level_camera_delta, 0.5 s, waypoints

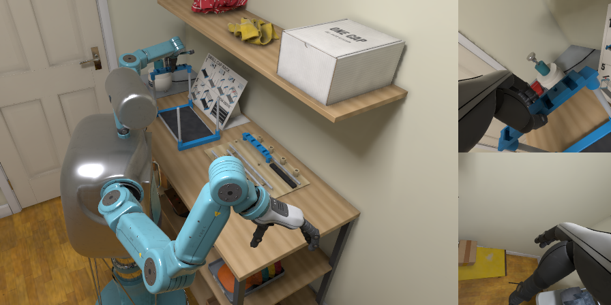R 135 610 471, 9 100 0, 100 -9 -2, 96, tips 15 -12 123, 21 106 124, 4 106 125. L -282 847 1789, -7 99 13, 49 14 -86, 19, tips 15 -29 124, 22 -62 125, 4 -63 125. Base. Camera 1122, 2 62 78, 100 -4 0

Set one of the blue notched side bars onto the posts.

R500500500500499500500 L500509500500500500486t501498500i500501499 B500500500
